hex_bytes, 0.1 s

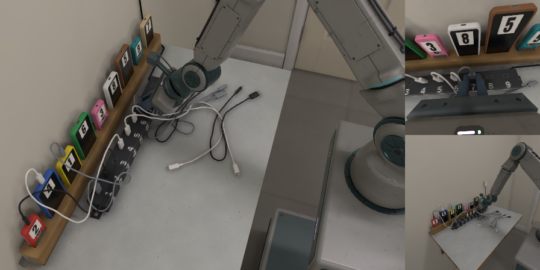R -156 834 702, -67 71 21, 29 0 96, 15. Base. Camera 891, 0 81 58, 100 1 0

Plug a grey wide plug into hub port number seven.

7F580180B809801805FFF800800800
